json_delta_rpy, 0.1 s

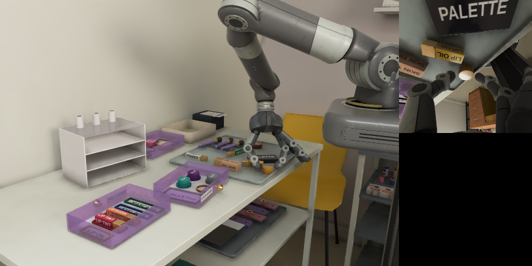R 347 -78 39, -16 30 -94, -93 -38 4, 44, tips 0 -35 176, 30 124 157, 0 32 178, -30 124 157. Base. Camera 91 1086 460, 38 -88 -26, -92 -40 1

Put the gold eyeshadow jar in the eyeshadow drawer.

{"arm": {"position": {"x": 0.7, "y": 0.1, "z": -0.4}, "grip": 0.23}}
